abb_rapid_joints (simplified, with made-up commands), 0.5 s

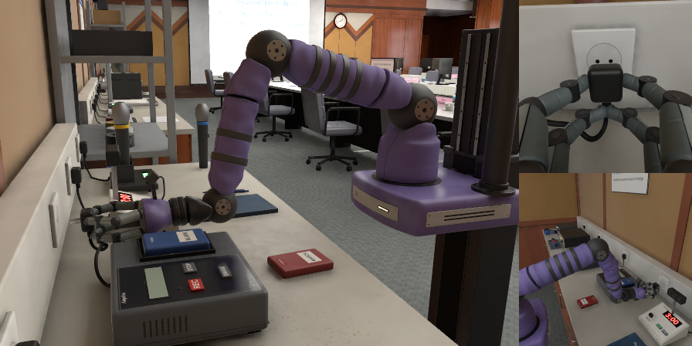R joints 3 65 10 100 2 -70 81, 784 39 79, 100 0 -8, 0 -100 0, 28, tips 18 -22 146, 18 23 146, -18 6 142, -18 -5 142. Torso joints 534. Camera 737 956 399, -29 -93 -24, -95 30 0
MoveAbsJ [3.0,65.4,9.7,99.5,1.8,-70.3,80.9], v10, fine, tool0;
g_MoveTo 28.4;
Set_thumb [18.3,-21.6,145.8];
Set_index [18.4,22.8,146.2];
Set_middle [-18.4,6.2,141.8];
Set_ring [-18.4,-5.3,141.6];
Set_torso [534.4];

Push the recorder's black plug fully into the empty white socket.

MoveAbsJ [2.8,67.3,10.0,93.2,1.2,-67.4,80.9], v60, fine, tool0;
g_MoveTo 13.4;
Set_thumb [18.4,20.1,120.7];
Set_index [18.4,-32.2,105.9];
Set_middle [-18.4,-29.9,112.3];
Set_ring [-18.4,29.9,112.2];
